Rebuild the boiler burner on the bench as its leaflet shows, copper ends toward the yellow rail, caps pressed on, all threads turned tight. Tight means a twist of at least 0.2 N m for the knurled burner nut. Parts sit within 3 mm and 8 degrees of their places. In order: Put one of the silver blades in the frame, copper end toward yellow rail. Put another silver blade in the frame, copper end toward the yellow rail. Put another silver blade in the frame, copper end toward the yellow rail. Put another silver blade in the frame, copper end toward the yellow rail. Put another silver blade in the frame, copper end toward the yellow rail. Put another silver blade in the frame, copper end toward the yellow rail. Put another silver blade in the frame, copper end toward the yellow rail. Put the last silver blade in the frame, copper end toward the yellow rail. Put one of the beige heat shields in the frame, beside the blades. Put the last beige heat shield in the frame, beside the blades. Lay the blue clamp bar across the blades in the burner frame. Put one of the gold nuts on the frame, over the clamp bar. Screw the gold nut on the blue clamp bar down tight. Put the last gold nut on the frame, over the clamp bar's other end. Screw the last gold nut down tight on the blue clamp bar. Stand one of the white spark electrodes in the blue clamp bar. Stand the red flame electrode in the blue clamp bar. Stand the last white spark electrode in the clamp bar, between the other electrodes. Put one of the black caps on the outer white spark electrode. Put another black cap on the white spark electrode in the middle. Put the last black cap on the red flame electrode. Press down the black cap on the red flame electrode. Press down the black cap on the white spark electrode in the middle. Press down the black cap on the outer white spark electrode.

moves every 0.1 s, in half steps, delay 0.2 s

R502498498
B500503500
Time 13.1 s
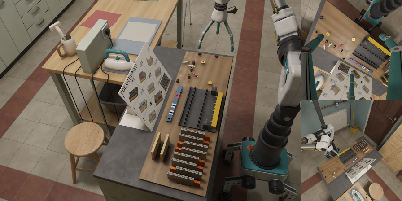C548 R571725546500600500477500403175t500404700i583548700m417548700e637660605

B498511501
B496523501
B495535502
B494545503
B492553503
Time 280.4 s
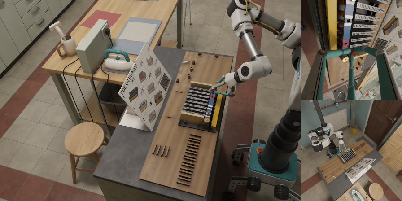C548 R566770501459582540440443556010t500491698i512505699m489505698e598685560

hold
R501498497501500502500i486497495
R501502497499500503500
R501508497
R501512497496500501500
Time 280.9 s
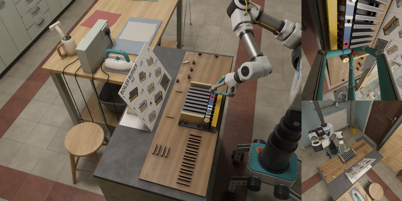C548 R566770501458582539440443556010t500491698i512506699m489505698e598685560

R501514497498500501500t500501500
R501512497
R502512499
R501512497
R501512497
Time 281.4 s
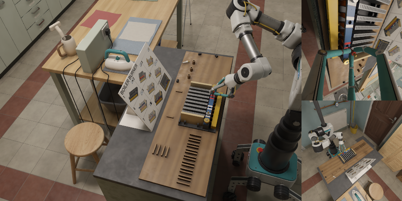C548 R566773501458582538441443557010t500491698i512506699m489505698e597687561

R501510497
R501508497m513498496
R501506497
R501506497
R501506497
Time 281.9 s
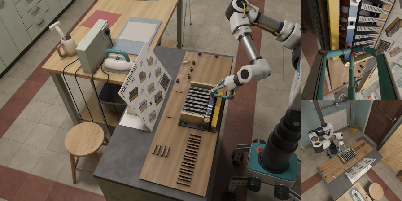C548 R566776501458582538441443557010t500491698i512506699m489505699e597688561

R501508497
R501508497
R501510497m514498496
R501512497
R501512497
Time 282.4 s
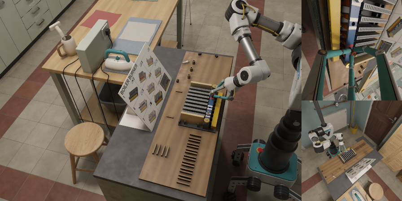C548 R566778501458582538441443557010t500491698i512506699m488505699e596690560

R501512497
R501512497
R501510497
R501508497e500500500
R501496497t500499500e501502504
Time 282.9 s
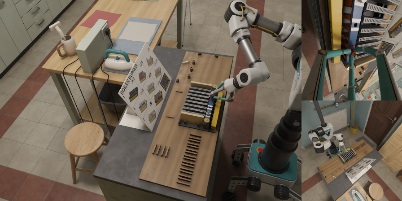C548 R566780501458582538441443557009t500492697i512506699m489506699e595691560

Rm513498496e502502506
Ri486497495
hold
R501498497
hold
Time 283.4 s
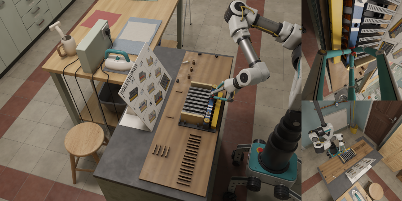C548 R566780501458582538441443557010t500491697i512506699m488506699e595692560

Ri492498497m508499497
Ri499500500m501500500
Rt500499500i501500500m499500500
Rt500498500i501501500m499501500
Rt500497500i501501500m499501500
Rt500496501i502502500m498502500
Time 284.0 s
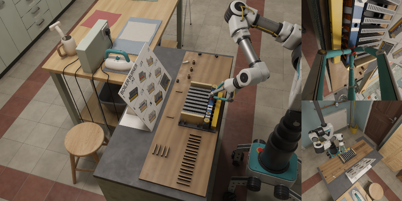C548 R566780501458582538441443557013t500491697i514507699m487506699e595692560

Rt500494501i503502500m497502500
Rt500493501
Rt500493501i501500500
Rt500493502
Rt500493502
Rt500493502
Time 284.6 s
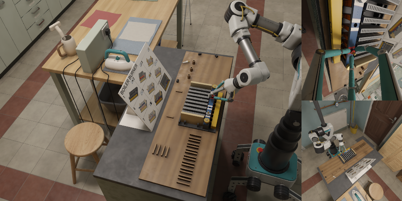C548 R565780501458582538441443557020t500488696i517508699m484509699e595691560

Rt500492502
Rt500492502
Rt500492502
Rt500492503
Rt500489503i501501500m498501500
R502490499t500486504
R503474501t500484504i502502500m498502500
R498460518503492497500t500483504
R493450539508480493500t500500501
R487458564515462488500t500506499
R483474583522448484500t500508498
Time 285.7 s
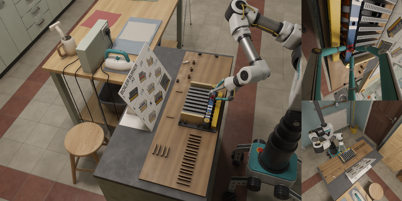C548 R565776503458582538439443555035t500470701i518510699m481511699e598688564

R482488592527438482500e570488600
R481494590529432481500t500502500
R486496569524442485500
R491496546517460489500
R487500530512476493500t500505499
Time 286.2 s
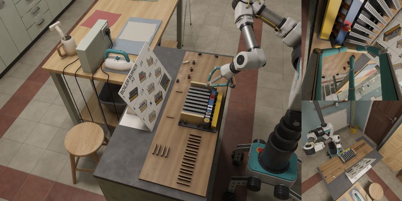C548 R562771520453582533417446516032t500476700i519510699m481511699e613685584

R490500519511482494500e516516526
R496496508509482497500e506550530
R498496505508480497500e497626546
R497500514507482495500t500499500e497682552
R497500522507484495500e506686545
